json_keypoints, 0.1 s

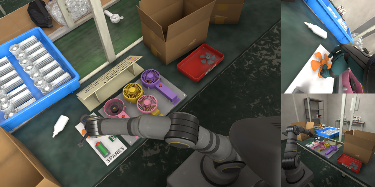R 537 285 19, 6 -1 -100, 100 -7 6, 16, tips 14 19 91, 14 60 91, 5 36 62. Base. Camera -3 350 922, 47 -31 -83, -66 -74 -10
{"arm": {"points": [529.1, 285.8, 139.2, 518.7, 286.4, 18.3, 554.9, 283.8, 20.6], "thumb": [13.9, 19.1, 90.7], "index": [14.0, 59.9, 91.5], "middle": [5.0, 36.2, 62.5]}, "base": [0.0, 0.0, 0.000]}

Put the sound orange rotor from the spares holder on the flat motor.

{"arm": {"points": [528.8, 286.6, 127.6, 518.7, 287.3, 6.7, 554.6, 284.6, 9.1], "thumb": [13.6, 19.2, 90.7], "index": [14.0, 60.0, 91.4], "middle": [5.0, 36.2, 62.6]}, "base": [0.2, 0.0, 0.000]}
